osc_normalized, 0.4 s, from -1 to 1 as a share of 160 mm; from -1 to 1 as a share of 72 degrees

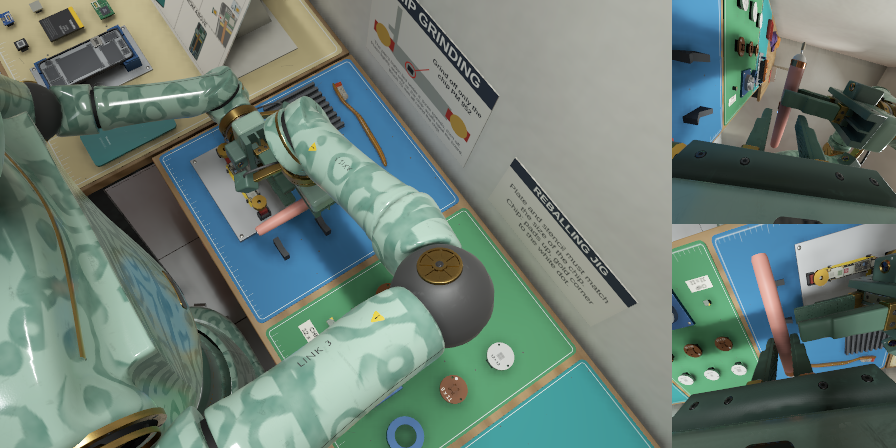R 387 39 142, 7 0 -100, 0 100 0, 19. L 362 73 138, 0 -100 0, 0 0 100, 34. Base. Camera 189 -283 990, 23 29 -93, 84 -55 3

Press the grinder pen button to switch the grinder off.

[0.000, 0.000, 0.000, 0.000, 0.000, 0.000, 1.00, 0.000, 0.000, 0.000, 0.000, 0.000, 0.000, 0.39, 0.000, 0.000, 0.000]
